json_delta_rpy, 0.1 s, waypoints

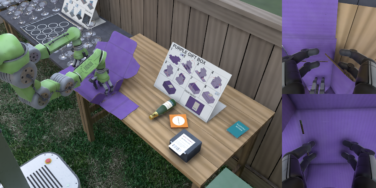R 561 -47 796, 1 0 -100, -7 100 0, 70, tips 19 -43 145, 18 43 145, -18 42 145, -18 -44 145. L 588 180 812, 3 -20 -98, 100 7 1, 46, tips 18 31 130, 18 -31 131, -18 -31 130, -18 32 131. Base. Camera -180 -1188 2033, 49 53 -69, 73 -68 0

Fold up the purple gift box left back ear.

{"right": {"position": {"x": -2.1, "y": -2.0, "z": -17.1}, "rotation": {"roll": -0.4, "pitch": 0.5, "yaw": -0.3}, "thumb": {"thumb_x": 0.5, "thumb_y": 0.2, "thumb_z": 0.0}, "index": {"index_x": 0.0, "index_y": -0.6, "index_z": 1.6}, "middle": {"middle_x": 0.0, "middle_y": 2.1, "middle_z": 1.1}, "ring": {"ring_x": 0.0, "ring_y": 3.1, "ring_z": 2.0}}, "left": {"position": {"x": -4.3, "y": -42.4, "z": 16.6}, "rotation": {"roll": -0.2, "pitch": 0.5, "yaw": -0.2}, "thumb": {"thumb_x": 0.0, "thumb_y": -0.3, "thumb_z": 0.5}, "index": {"index_x": 0.0, "index_y": -0.8, "index_z": -0.3}, "middle": {"middle_x": 0.0, "middle_y": -0.7, "middle_z": 0.2}, "ring": {"ring_x": 0.0, "ring_y": -2.1, "ring_z": -0.1}}, "base": {"forward": -0.1, "left": 0.1, "turn_left": 0.0}}
